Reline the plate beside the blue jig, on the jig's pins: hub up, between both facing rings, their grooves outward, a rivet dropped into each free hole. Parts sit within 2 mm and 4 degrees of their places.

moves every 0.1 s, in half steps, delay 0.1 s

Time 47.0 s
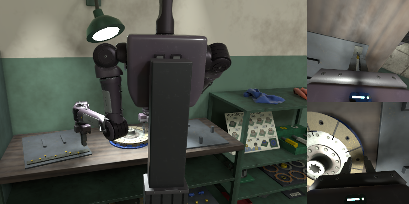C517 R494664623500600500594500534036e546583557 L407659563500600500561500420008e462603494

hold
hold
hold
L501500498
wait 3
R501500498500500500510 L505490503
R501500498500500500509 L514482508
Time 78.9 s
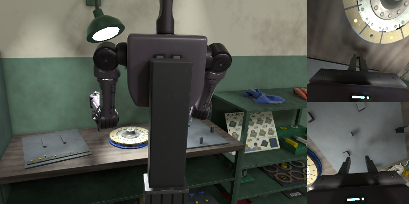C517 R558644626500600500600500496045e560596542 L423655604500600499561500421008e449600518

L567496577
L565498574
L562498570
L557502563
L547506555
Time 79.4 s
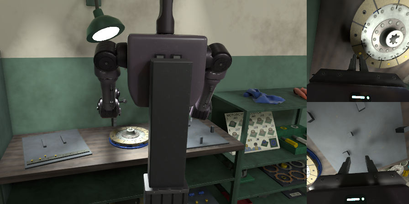C517 R558644626500600500600500496045e560596542 L441655625500600499561500421008e449593535

L534512541
L524514527
L514516512
L504512500
L500506496
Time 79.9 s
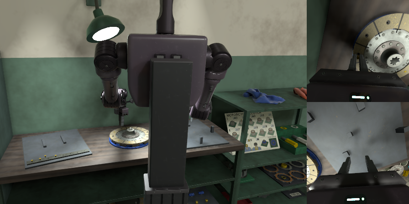C517 R558644626500600500600500496045e560596541 L450659636500600500561500421008e450585547

hold
hold
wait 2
L500498496
L498498495
hold
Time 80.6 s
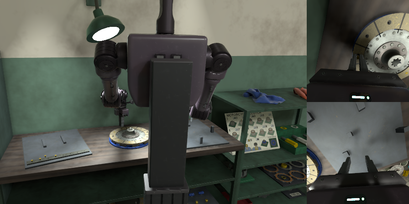C517 R558644626500600500600500496045e560596541 L450660635500600500561500421008e450585547

hold
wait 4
L502506496
L502512496
L500514496
L499514497501500498511
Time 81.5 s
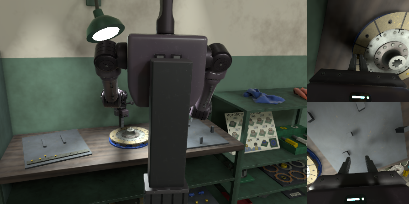C517 R558644626500600500600500496045e560596541 L450661635500600500561500421008e450585547

hold
L501500498
L501498498502500501500
hold
L500498496
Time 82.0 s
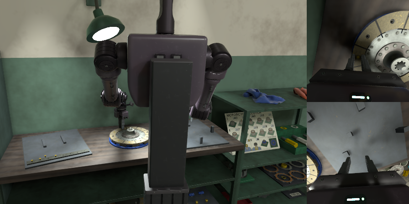C517 R558644626500600500600500496045e560596541 L450664635500600500561500421019e450585547

L500494496
L500484496
L497472494
L483462477
L467460457
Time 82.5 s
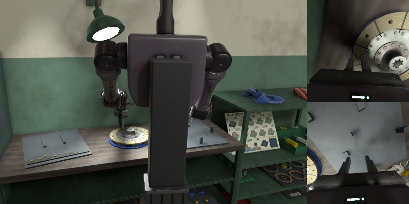C517 R558644626500600500600500496045e560596541 L449661635500600501561500421019e450586546

L449472434
L435486419
L427496413
L427500413
L429502413
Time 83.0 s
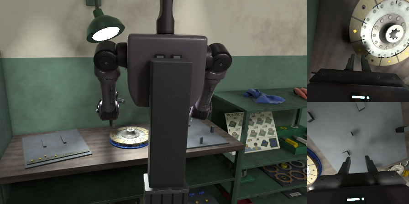C517 R558644626500600500600500496045e560596541 L435654618500600501561501421019e449597528

L429504413
L429504413
L429502413
L429502413
L429502413
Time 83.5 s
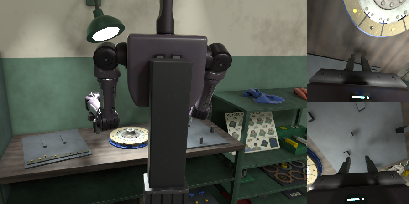C517 R558644626500600500600500496045e560596542 L415655594500600501561501421019e451602512

L430502414
L430500414
L429502413
L429502413
L430502414
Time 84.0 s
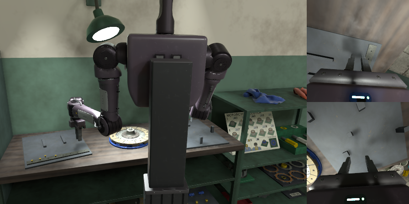C517 R558644626500600500600500496045e560596542 L393656568500600501561500421019e454603504

L433502418
L440506426
L447508435
L458512448
L471518461
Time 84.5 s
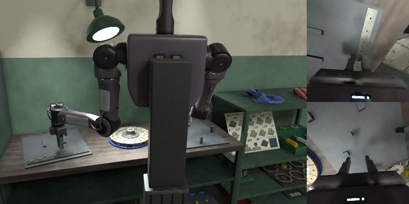C517 R558643626500600500600500496045e560596542 L377658550500600501561500421019e452603504

L485518478
L496516491
L503508499
L503502499
hold
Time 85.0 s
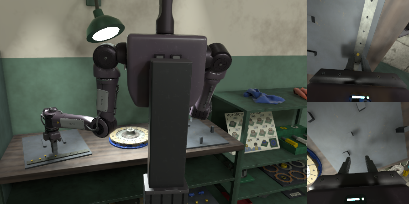C517 R558643626500600500600500496045e560596542 L373663545500600500561500421019e449603502

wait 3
L502498501
L504496502
hold
L503498499
hold
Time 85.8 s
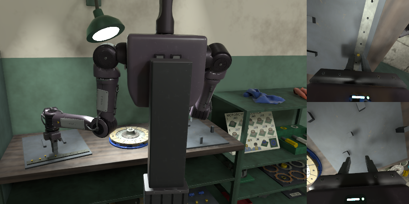C517 R558643626500600500600500496045e560596542 L373663545500600500561500421019e449603502

hold
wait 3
L503508499
L504516497
L502520496
L502518496
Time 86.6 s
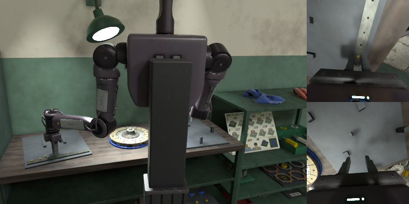C517 R558644626500600500600500496045e560596542 L374665545500600500561500421019e448603500

L502510496
hold
hold
L503498499500500500481
hold
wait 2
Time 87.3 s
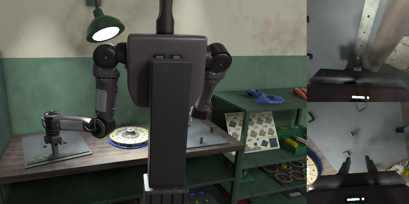C517 R558643626500600500600500496045e560596542 L374667545500600500561500421019e447603499

hold
hold
L501496498
L501486498
L504472500
L512456502
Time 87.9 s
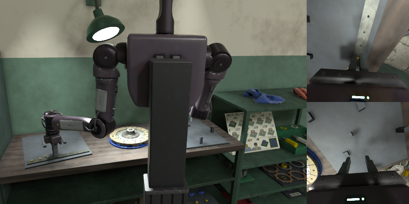C517 R558643626500600500600500496045e560596542 L373666545500600500561500421008e448603500

L524448506
L551456519500502500500
L577470530
L595484535498502499500
L600492538500502500500
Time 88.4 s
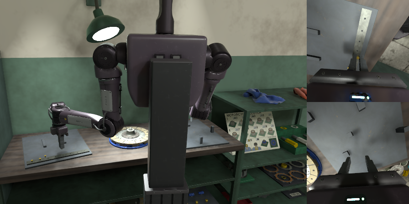C517 R558644626500600500600500496045e560596542 L384656549500600500560500420008e458603503

L600498538500502500500
L600500538500504500500e525496454
L600500538e512496452
L600498538501502498500e503496461
L599498540501502498500e494498474
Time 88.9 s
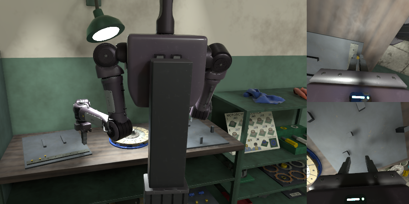C517 R558644626500600500600500496045e560596542 L411655560499600500558500419008e466602491

L599498540
L599498540501502498500
L599498540501504498500
L600500538
L600498538500502500500
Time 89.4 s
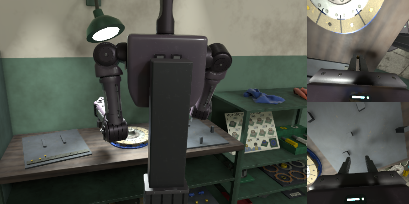C517 R558644626500600500600500496045e560596542 L439655572500600500556500417008e463602486

L599498540500502500500
L599498540501504498500
L595498538
L592500536501502498500
L584504534
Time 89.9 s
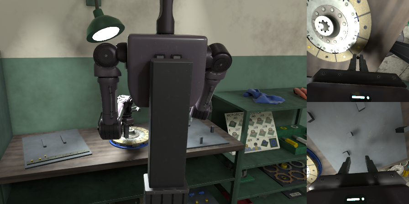C517 R558644626500600500600500496045e560596542 L466655583500600500555500416008e458603494

L573506528500502500500
L557512522
L538516514
L519516506
L506514501
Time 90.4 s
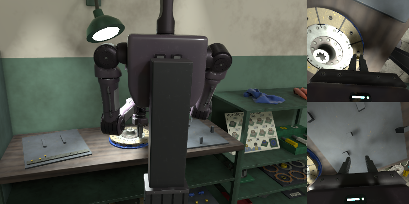C517 R558644626500600500600500496045e560596542 L484658590499600499554500416008e458603505

L498508499
hold
L499500497
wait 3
L497498496
hold
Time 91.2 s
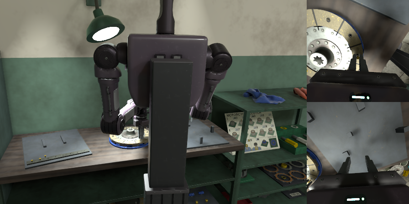C517 R558644626500600500600500496045e560596542 L485660591500600500554500416008e457603505

L496500498
hold
hold
hold
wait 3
L499506497
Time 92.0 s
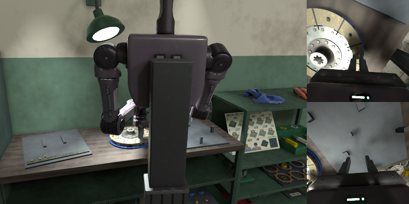C517 R558644626500600500600500496045e560596542 L484660591500600500554500416008e457603505

L499512497
L501514498503500499500
L499514497503500499511
L499510497
hold
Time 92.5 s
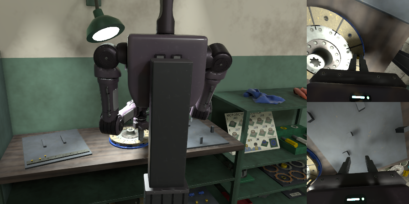C517 R558644626500600500600500496045e560596542 L484664591500600501554501416009e456603505

hold
L499496497
L499486497
L495474497
L480464491
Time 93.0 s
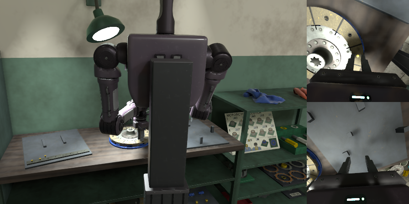C517 R558644626500600500600500496045e560596542 L484661591500600501554501416019e457603504

L459460483
L436470472
L414484465500498500500
L403494461
L400500462
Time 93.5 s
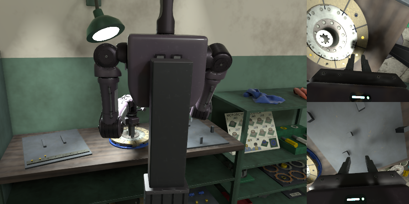C517 R558644626500600500600500496045e560596542 L468655584500600501554501416019e457603496

L400502462500498500500
L403502461
L403502461499498502500
L403502461499498502500
L401502460499498502500
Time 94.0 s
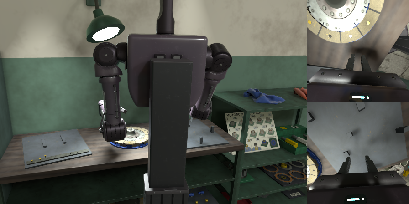C517 R558644626500600500600500496045e560596542 L438655573500600501556500417019e463602487

L400502462500496500500
L402500463
L403502461
L403500461499498502500
L402500463
